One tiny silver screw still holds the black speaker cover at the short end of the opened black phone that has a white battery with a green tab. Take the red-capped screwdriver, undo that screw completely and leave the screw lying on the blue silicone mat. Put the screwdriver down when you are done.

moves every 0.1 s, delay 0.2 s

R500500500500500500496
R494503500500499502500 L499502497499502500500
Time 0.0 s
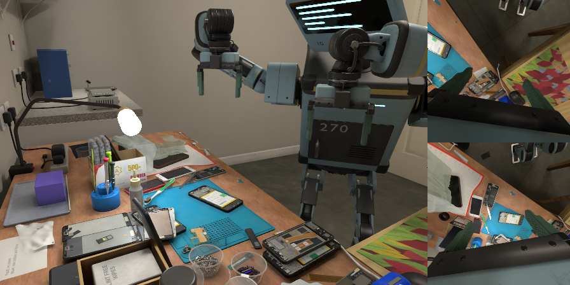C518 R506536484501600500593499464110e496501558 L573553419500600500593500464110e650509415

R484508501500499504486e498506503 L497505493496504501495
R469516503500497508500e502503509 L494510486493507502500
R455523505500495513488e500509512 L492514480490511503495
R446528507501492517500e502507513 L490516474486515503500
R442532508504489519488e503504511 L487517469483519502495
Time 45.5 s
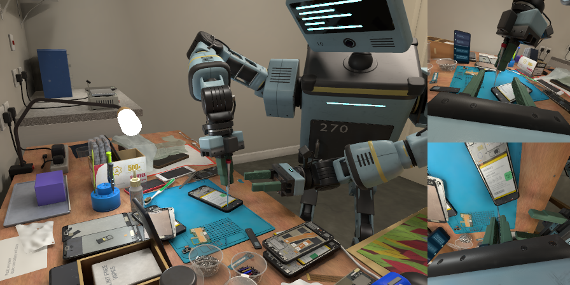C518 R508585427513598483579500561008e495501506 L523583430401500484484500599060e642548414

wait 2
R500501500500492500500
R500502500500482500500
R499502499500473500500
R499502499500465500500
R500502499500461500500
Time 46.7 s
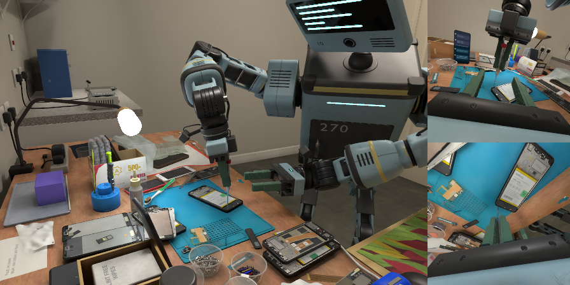C518 R508585427521598500500500600008e494509501 L523583430401500484484500599060e642548414

R500502499500460501500e504508488
R500502500499460500500
R500502500499461500500
R500502500500461500500
R500502499500460500500
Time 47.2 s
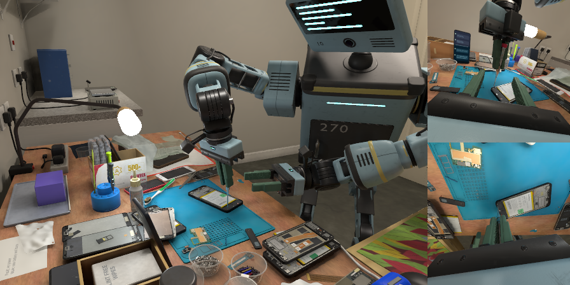C518 R508585426516598514432500573008e496512493 L523583430401500484484500599060e642548414

R500502500500460500500
R501502500499460500500e502502496
R501502500499460500500
R500502500500460500500
R500502500500460500500
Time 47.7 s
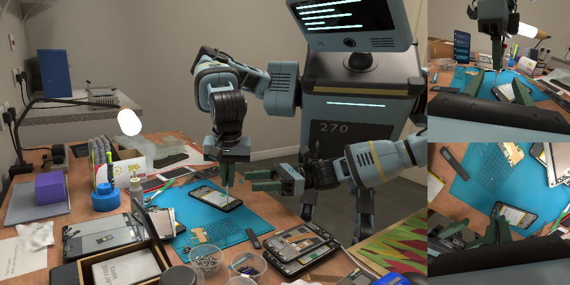C518 R508585426502598521400500508008e498512489 L523583430401500484484500599060e642548414

R500502500499460500500e498501502
R500502500499460500500
R500503500500460500500
R500503500500460500500
R500502500500460500500e494503508
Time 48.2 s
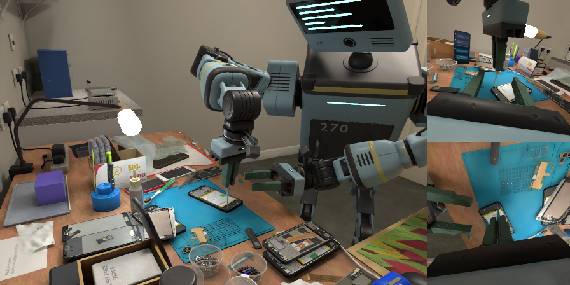C518 R509585426487598516422500437008e498512489 L523583430401500484484500599060e642548414

R500502500499461500500
R500502500499461500500
R500502500500460500500
R499502500500460500500e491506513
R499502500500461499500
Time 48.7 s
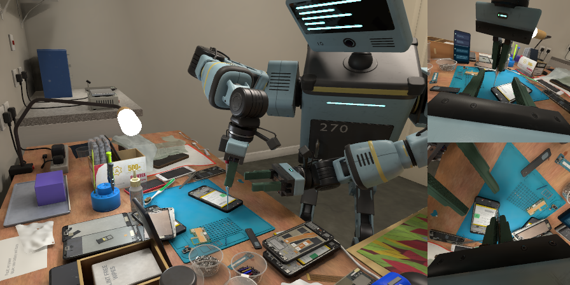C518 R509585426479598504478500402008e496512494 L523583430401500484484500599060e642548414

R499502501500460500500
R500502501499460500500
R499502500500460500500
R499502500500460500500e492509514
R499502500500461500500
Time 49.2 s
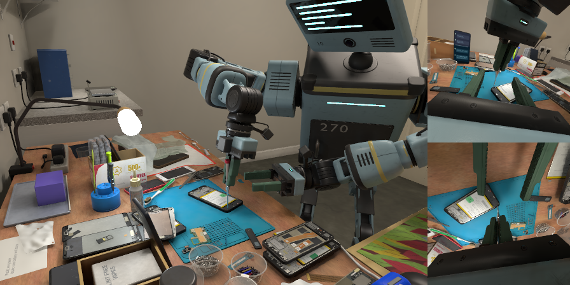C518 R509585427482598489551500414008e491514502 L523583430401500484484500599060e642548414

R499502500500461501500
R499502500500460501500
R499502501500462500500
R499502501500468500500e496509506
R499502500500478501500
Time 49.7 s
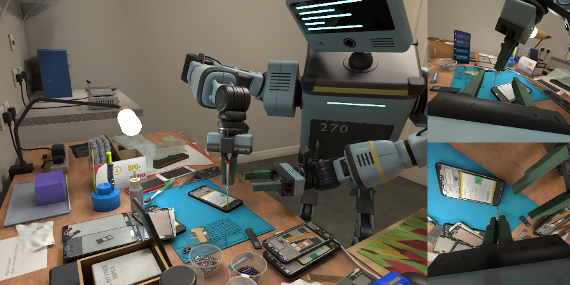C518 R509585427494598480596500472008e488517509 L523583430401500484484500599060e642548414

R500502500500488501500
hold
hold
R499502500
hold
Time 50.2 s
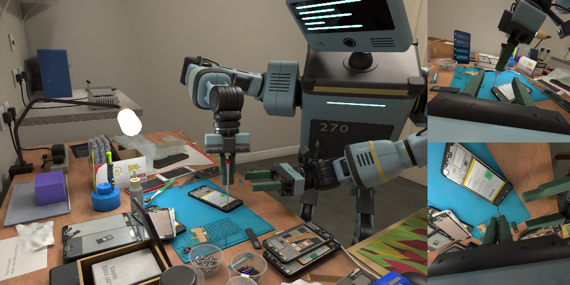C518 R509585427501598479600500507008e487520511 L523583430401500484484500599060e642548414

R499499501499500500500
R499497502498502500500
R500496502498511500500
R501496500499523500500
R502498499500534500500
R501500499501542500500e505493488
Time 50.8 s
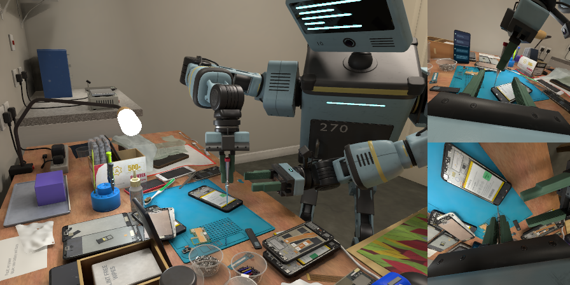C518 R509584427499597476600500495008e487519513 L523583430401500484484500599060e642548414

R501500499501547500500
R501500499500550500500
R501500499500552500500e511491478
R501500499500552500500
R501501498500554500500e512495477
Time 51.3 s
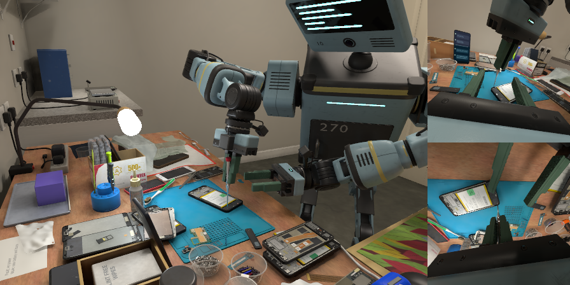C518 R509583427481597486562500422008e490514505 L523583430401500484484500599060e642548414

R501500498500554500500
R500500499500554499500
R500500499500553499500e510500483
R499501499501553500500
R499501499501553500500
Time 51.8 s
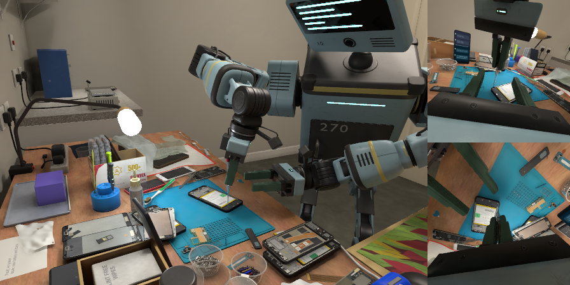C518 R509583426477597506476500403008e496511493 L523583430401500484484500599060e642548414

R499499499500552500500e504503492
R499499500500553500500
R498500500500553500500
R498500500501553500500e498502502
R499500500501553500500
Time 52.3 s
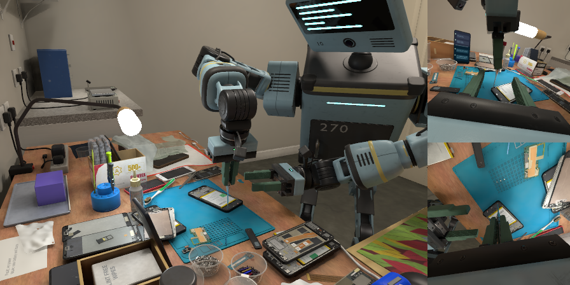C518 R509583426496597523402500480008e500512487 L523583430401500484484500599060e642548414

R499500501500553500500e493501509
R499500501500553500500
R499500501501553500500
R499499501501553500500e490498519
R499499501500553500500
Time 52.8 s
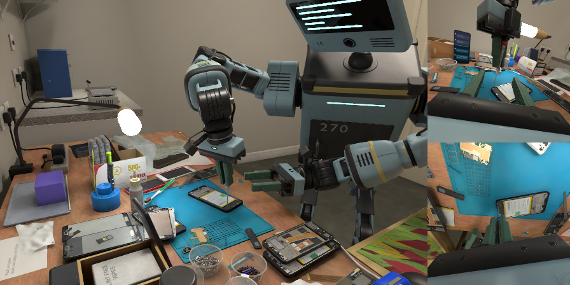C518 R508584426517597516432500573008e497512491 L523583430401500484484500599060e642548414

R499500502500553500500
R500500502501554500500
R501500501501553500500e495491521
R501500501501551500500
R500501501500546500500
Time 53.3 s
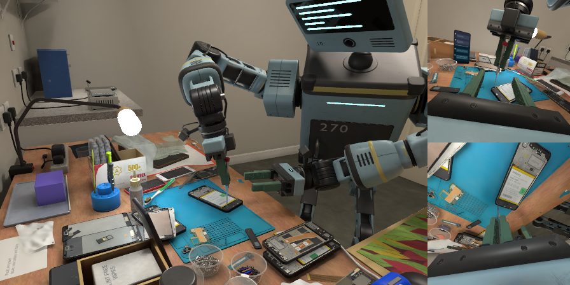C518 R508584427522597494526500597008e493509502 L523583430401500484484500599060e642548414

R500500501500536500500
R500500501500523500500
R500500500500510500500
hold
hold
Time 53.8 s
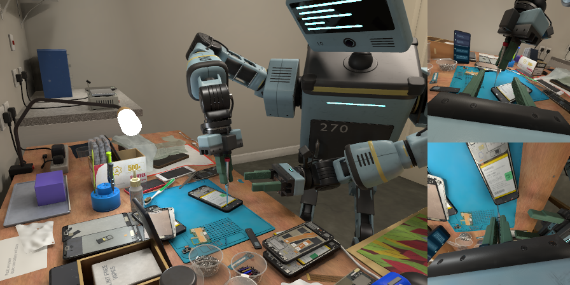C518 R508584427514597481579500562008e494502508 L523583430401500484484500599060e642548414

R501501500
R501502499
hold
hold
R500500500
hold
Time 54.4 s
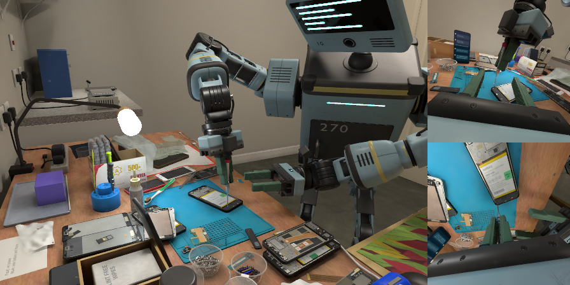C518 R508584427514597481580500560008e494502508 L523583430401500484484500599060e642548414

hold
R500501500
R500501499
hold
R501501500
hold
R500500501
hold
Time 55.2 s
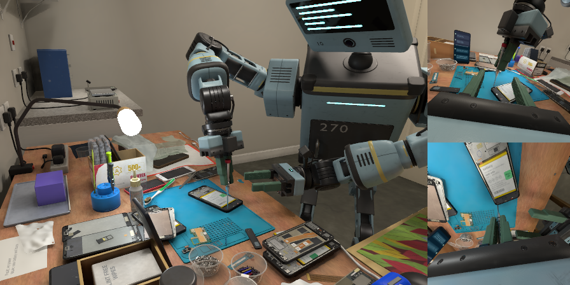C518 R508585427514597481580501560008e494502508 L523583430401500484484500599060e642548414

hold
R499501500
R500501500
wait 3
R500501499501491500500
R499502499500482500500
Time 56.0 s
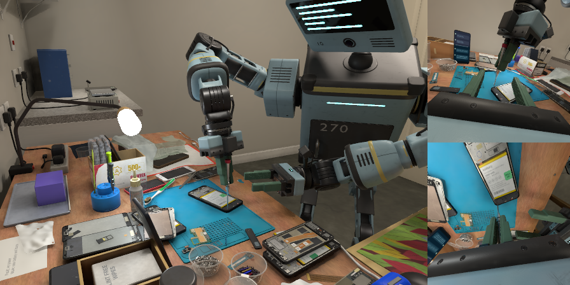C518 R508585427514597481580500560008e494502508 L523583430401500484484500599060e642548414

R499502499500472500500
R499502499500465500500
R499502499499461500500
R500502499499460500500
R500502499499461501500e501512486
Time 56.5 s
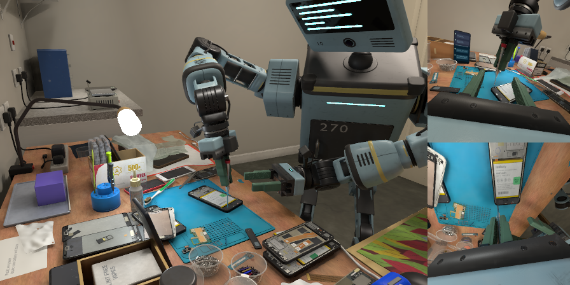C518 R508585427520597489551499586008e493506505 L523583430401500484484500599060e642548414

R500502499499460501500
R500502499499460500500
R500502499499461500500
R500502499499461500500
R500502499499460500500
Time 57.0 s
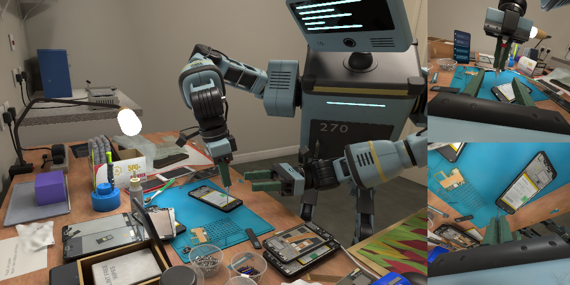C518 R508585426523597505478500597008e494511497 L523583430401500484484500599060e642548414

R500502499499460500500e506505486
R500503499499460500500
R501503499499460500500
R501503499499460500500e504503492
R501503499499460500500
